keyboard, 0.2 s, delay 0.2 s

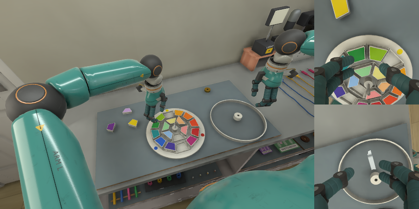R 371 472 435, 0 100 0, 3 0 -100, 42, tips 0 -30 146, 12 29 147, -12 29 147. L -43 495 403, 0 100 0, 59 0 81, 42, tips 0 30 145, 12 -29 147, -12 -29 146. Base. Camera 591, -7 73 68, 100 9 0

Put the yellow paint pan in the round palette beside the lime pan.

L> a40 f17 w5 q4
